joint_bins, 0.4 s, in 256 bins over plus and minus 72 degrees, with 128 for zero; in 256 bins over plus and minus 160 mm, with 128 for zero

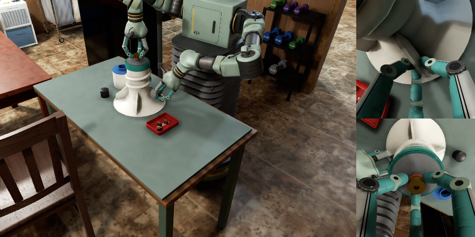R joints 115 26 -99 95 -104 110 -53, 492 -109 1011, 0 0 -100, -10 -100 0, 31, tips 0 -22 145, 21 10 145, -22 13 146. L joints 86 27 -106 123 -148 61 -53, 448 -31 804, 31 -49 -81, -84 -54 0, 1, tips 0 15 145, 4 -1 146, -6 -2 146. Torso joints 272. Base. Camera 1359 673 1550, -67 -43 -61, -56 83 3

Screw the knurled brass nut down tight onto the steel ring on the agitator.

131 127 124 128 132 124 63 46 128 130 129 126 129 129 132 126 128 128 128 128 128 128 128 128 39 128 128 128 128 128 128 128 128 128 128 128 128 128
